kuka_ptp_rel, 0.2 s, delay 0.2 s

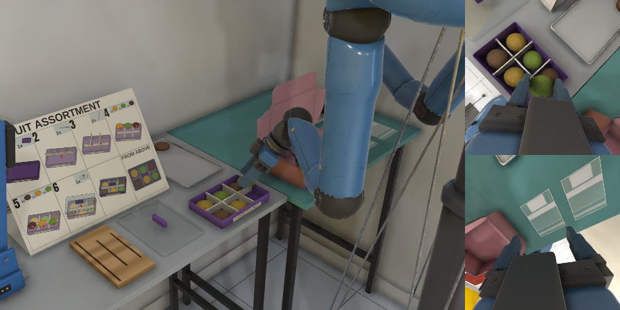R joints 3 21 92 0 -112 -3, 578 -239 127, 0 0 -100, 0 -100 0, 94. L joints -17 -10 111 -34 -88 71, 453 237 61, 32 48 -82, 83 -55 0, 50. Torso joints 728. Base. Camera -625 843 849, 77 -40 -50, -45 -89 3

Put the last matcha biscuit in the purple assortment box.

L: PTP_REL {A1 -0.45, A2 -0.31, A3 0.35, A4 0.14, A5 -1.07, A6 1.62}
L: GRIP(47.2)
